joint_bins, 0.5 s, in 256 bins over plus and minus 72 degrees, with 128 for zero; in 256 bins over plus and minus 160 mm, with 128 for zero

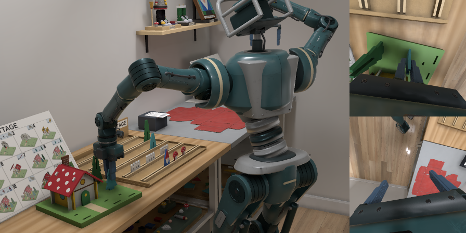R joints 149 59 -112 98 -57 115 -105, 361 -328 1257, 0 -1 -100, 58 82 0, 110. L joints 52 119 -91 114 -87 52 -75, 177 552 870, -1 0 -100, -93 -36 1, 14. Torso joints 408. Base. Camera -1316 1148 1510, 83 -49 -26, -51 -86 -3

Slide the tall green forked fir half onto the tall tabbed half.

128 128 128 128 128 128 128 255 131 136 143 134 135 145 128 58 129 128 128 128
